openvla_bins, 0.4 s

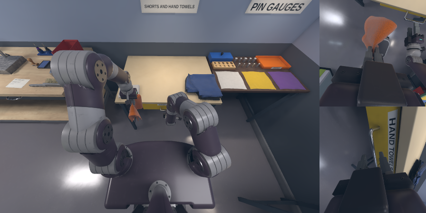R 74 53 979, -2 -22 97, -1 -97 -22, 37. L -183 -26 716, 1 52 86, 100 -1 0, 8. Base. Head 0 58. Camera 1592, 0 -53 -85

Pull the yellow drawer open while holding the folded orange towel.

128 119 157 128 129 129 93 128 128 128 128 128 128 12 128 128 128 128 128
